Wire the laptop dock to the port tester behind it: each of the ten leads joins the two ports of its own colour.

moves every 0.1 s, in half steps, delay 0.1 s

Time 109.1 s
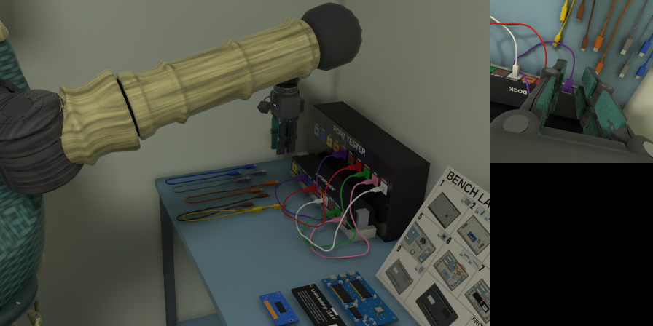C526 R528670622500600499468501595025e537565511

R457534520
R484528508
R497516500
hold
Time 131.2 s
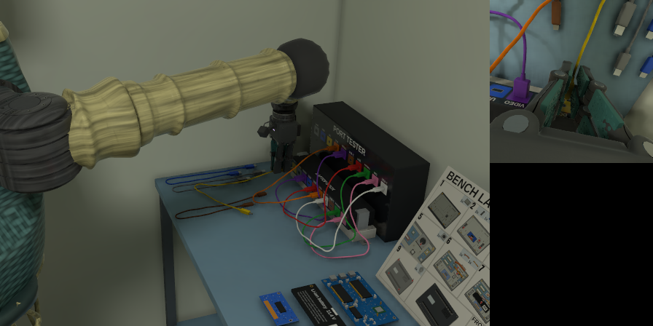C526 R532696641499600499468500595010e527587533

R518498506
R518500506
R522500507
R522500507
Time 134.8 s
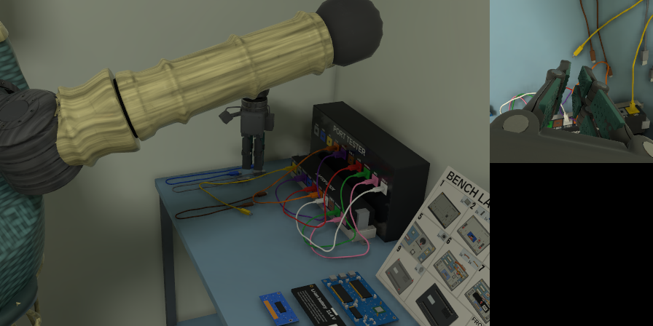C526 R509669596500600500519500598015e541558494

hold
hold
R492500507499510502503
R486502512499522502500
R477506523498540499500
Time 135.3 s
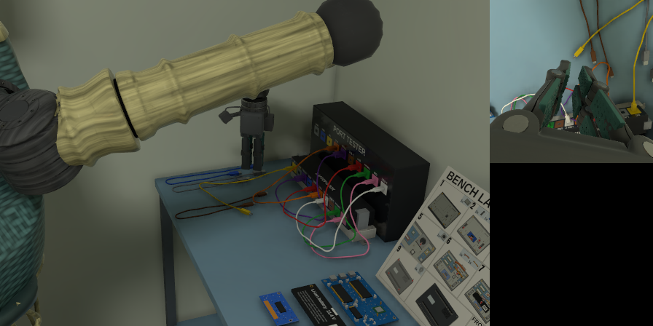C526 R509670596499600500522500598018e541558494

R468516531498552499500
R469544527500546500500
R479576517500532500500
R492604507500516500500
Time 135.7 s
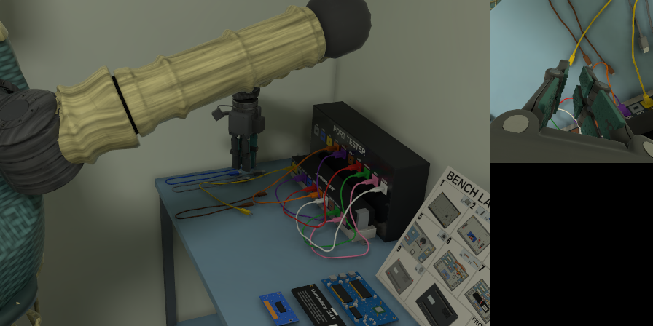C526 R503674601500600499552501586018e538558503

R499616502
R498604499
R498582499
R498556499
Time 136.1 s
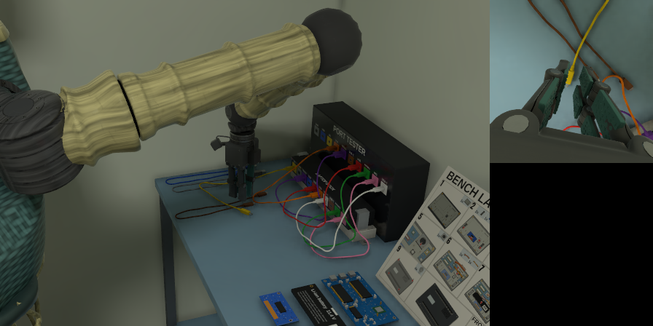C526 R502697602499600498558502582018e537569512

R498534499
R500514500
R500504500
hold
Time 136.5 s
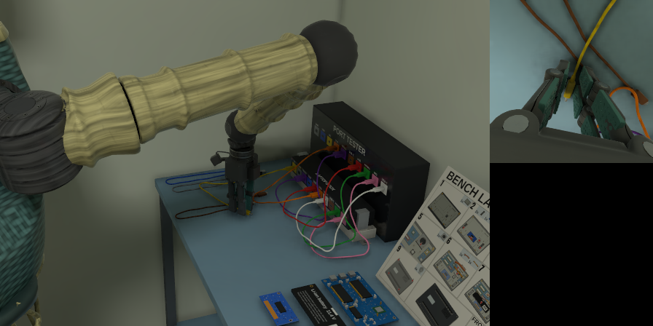C526 R502706602500600499558501582018e536574515

hold
hold
R500500500500500500482
hold
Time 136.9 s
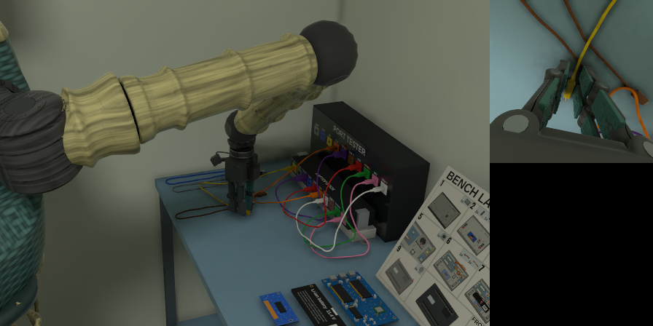C526 R502706602500600499558501582018e536574515

hold
hold
R497490500
R497476500
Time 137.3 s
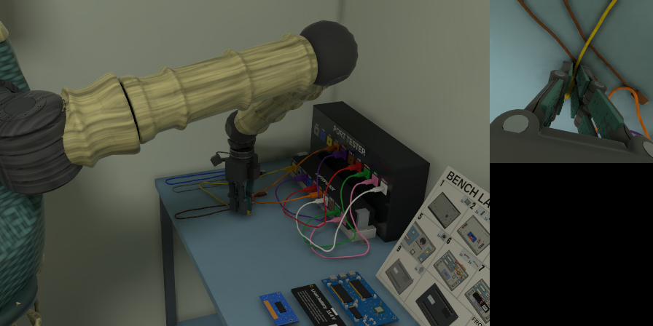C526 R502706602500600499558501582010e536574515

R500450500
R500420500
R505396504500496500500
R519384512500490500500
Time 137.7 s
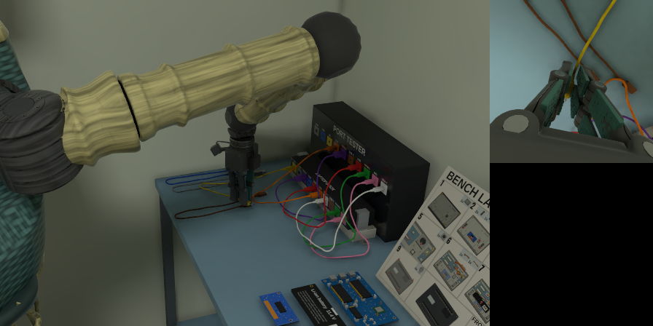C526 R502696602500600499558501582010e537568512

R536392525498478499500
R558414542498466499500
R576442556500456500500
R587468564500450500500
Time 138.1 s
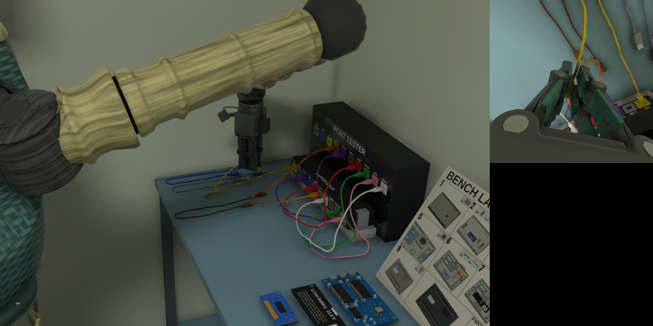C526 R510673607500600499544501590010e537559506

R591486565500448500500
R590492566501448498500
R592494568501446498500
R590494566501446498500
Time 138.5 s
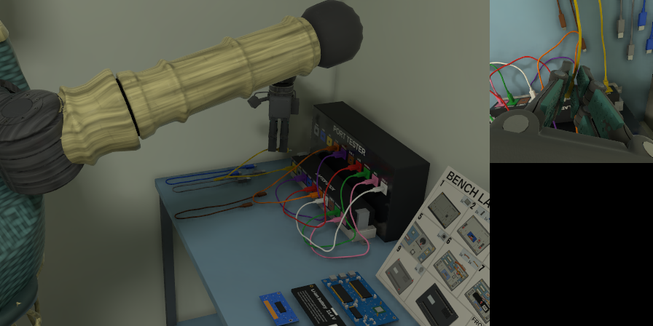C526 R530668621499600499507501600010e536565511

R588502562502452497500
R583514556502462497500
R567522541502474497500
R543524526501486498500
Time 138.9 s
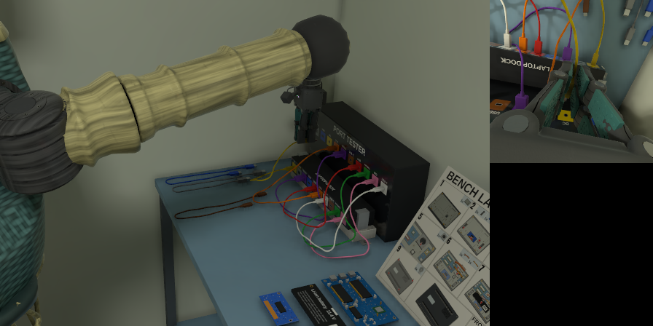C526 R549669634499600499472501596010e533574522

R521518511
R508508503
hold
hold
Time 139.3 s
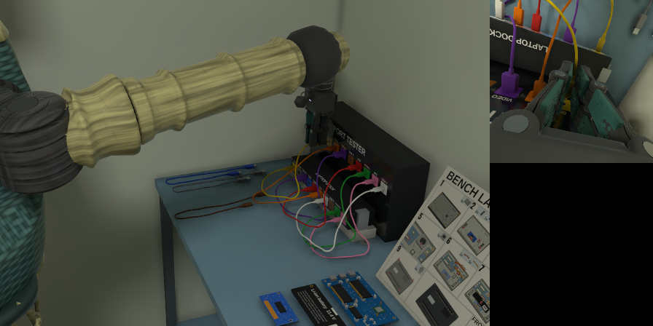C526 R555672637499600499466500594010e531579526

hold
R504502501
R510500503
R515500507
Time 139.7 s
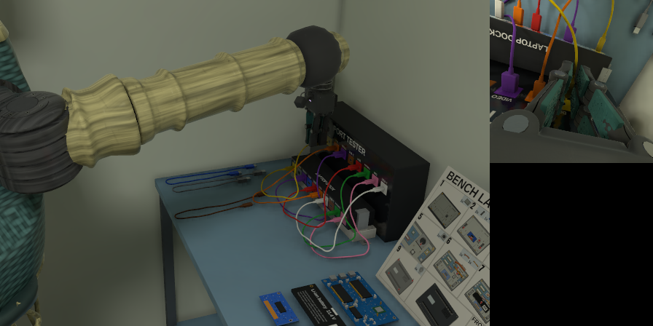C526 R556673637499600499466501594010e531579526

R515500507
R518500506501500498500
R521502509
R521502509
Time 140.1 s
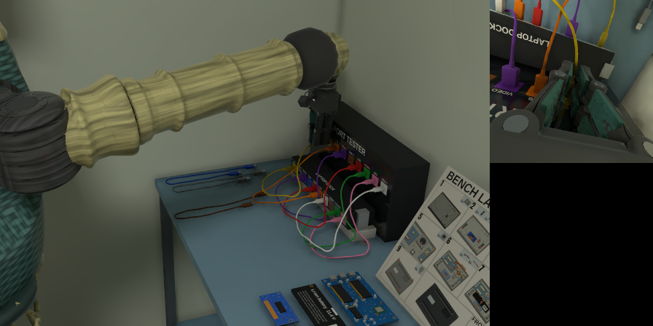C526 R558672638499600499466501594010e530581528

hold
R509502504
R504502501
R502502501
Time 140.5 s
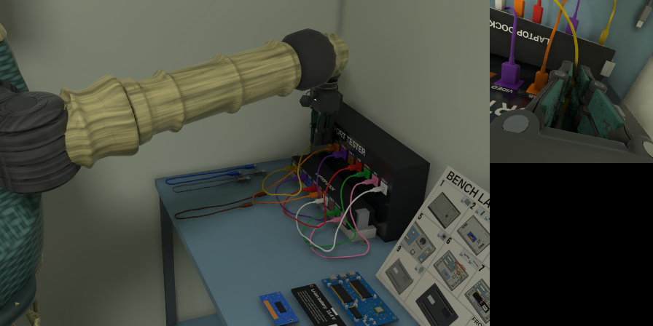C526 R559672639498600499466501594010e530581528

R498500499
hold
hold
R498500499500500500510
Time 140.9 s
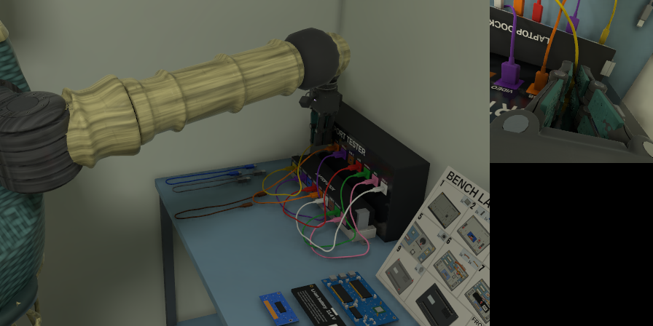C526 R559673639500600500466500594010e531580527

hold
hold
hold
R499496502
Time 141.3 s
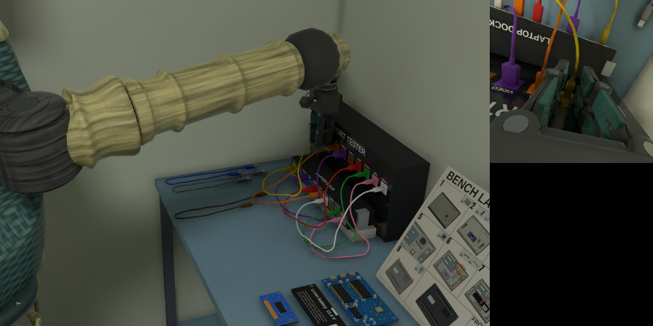C526 R559673638500600500466500594020e531580527

R499486502
R496472502
R492460504
R482456507
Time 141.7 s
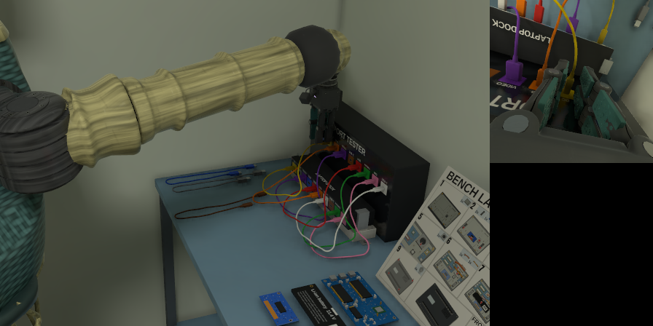C526 R559669639500600500466500594020e531579527

R460474520
R437498533
R413514544
R400518552500502500500
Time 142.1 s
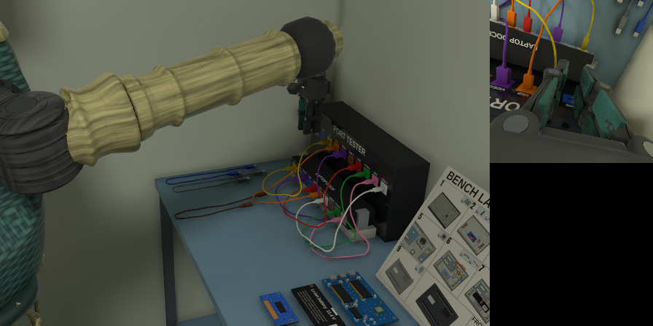C526 R548665644500600500466500594020e529576529

R393518554
R396520554
R409530546
R428538535
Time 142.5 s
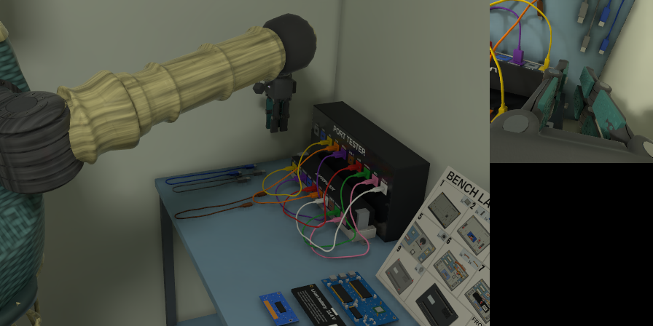C526 R526670656500600500467500594020e521577540

R457538520
R483528509500500500500
R497516500
hold
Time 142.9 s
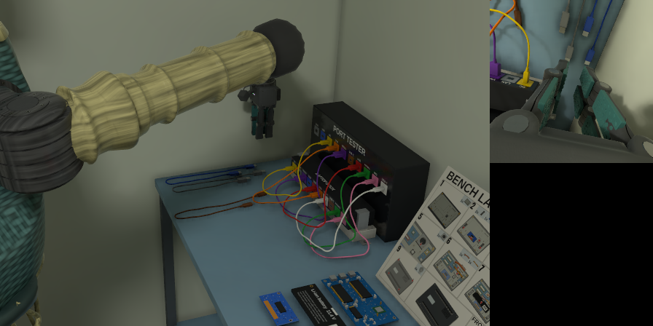C526 R518677660500600499467501594020e516581546

hold
hold
R492508504502500501500
R486520509506502502500e498504503
R472540514510502503500
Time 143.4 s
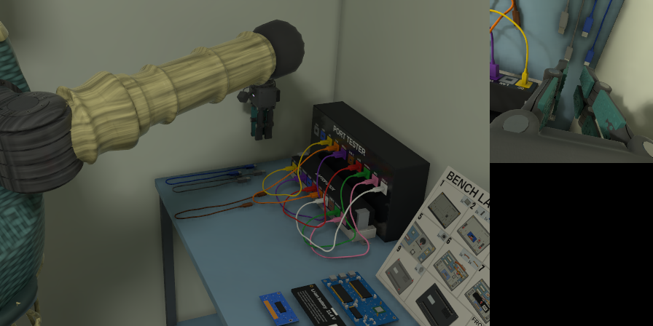C526 R518678660500600500467500594020e516582546

R460556520515502507500
R456576522517500508500
R460584522516500505500
R472580514510500503500
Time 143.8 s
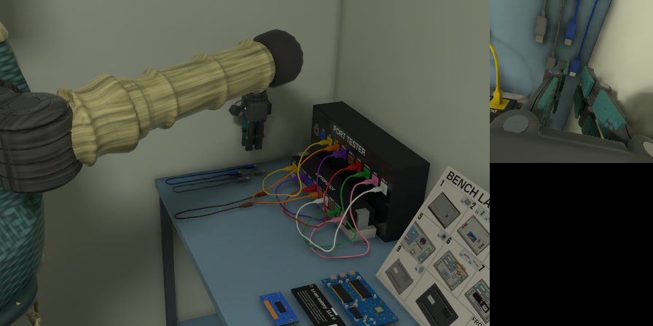C526 R510690664496599509468490594020e516588547

R489564504
R500544500
R500528500
R498514499
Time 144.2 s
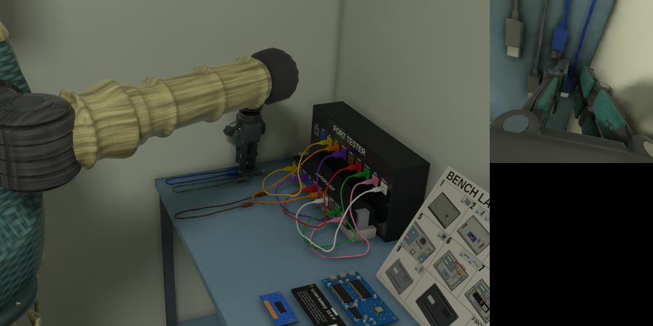C526 R507704666495599514468485594020e514597549

hold
hold
R500498500
hold
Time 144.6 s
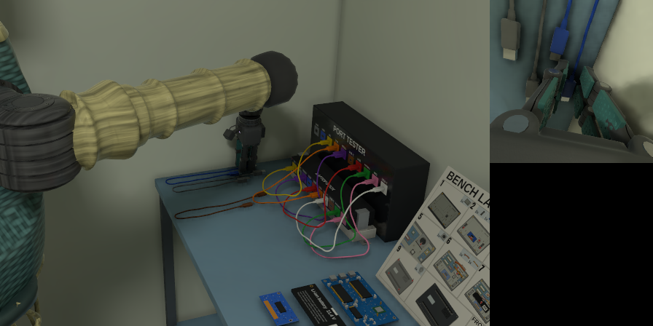C526 R507706666495599514468485594020e514598549

R500500500500502500480
hold
hold
hold
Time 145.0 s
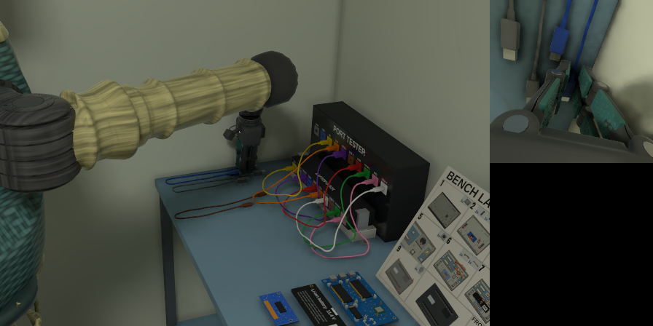C526 R507706666495599514469485594015e514598549

R500492500
R501478498
R509454492
R516430482
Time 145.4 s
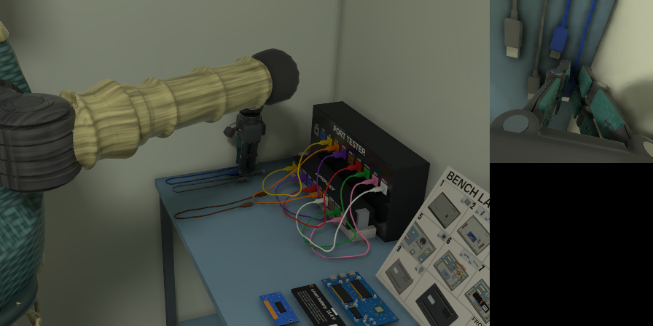C526 R507703665495599514469485594015e515597549

R532428464498498499500
R552448442496498499500
R570472422493500500500
R579490410491500498500e548474434
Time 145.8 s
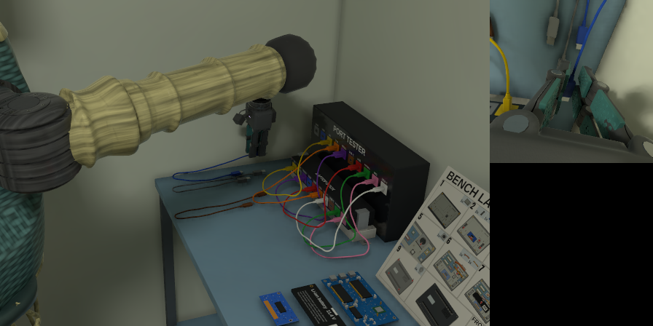C526 R516690656496599513468487594015e522587540

R580502402491500498500e547480428
R572506396493500500500e549482416
R559504399496500499500
R547504405
